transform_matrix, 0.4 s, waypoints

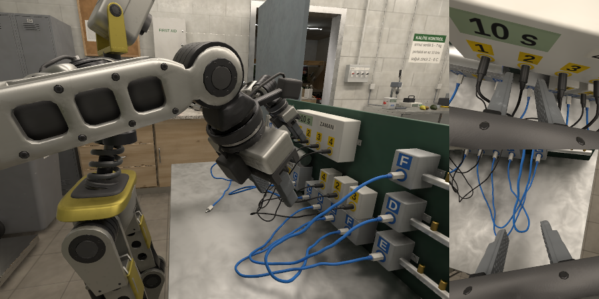R 341 -395 284, 54 25 -81, 42 -91 0, 45. L 604 0 269, 66 1 -75, 0 -100 -1, 31. Base. Camera 197 -696 445, 20 94 -29, 98 -21 1
right matrix: 0.733 0.418 0.536 0.341 0.334 -0.908 0.251 -0.395 0.592 -0.005 -0.806 0.284; gripper: 0.045
left matrix: 0.755 -0.002 0.656 0.604 -0.007 -1.000 0.006 0.000 0.656 -0.009 -0.755 0.269; gripper: 0.031
base: 0.000 0.000 0.000

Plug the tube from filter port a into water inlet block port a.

right matrix: 0.733 0.418 0.536 0.341 0.334 -0.909 0.251 -0.395 0.592 -0.005 -0.806 0.284
left matrix: 0.748 -0.105 0.655 0.535 -0.085 -0.994 -0.063 0.004 0.658 -0.008 -0.753 0.281
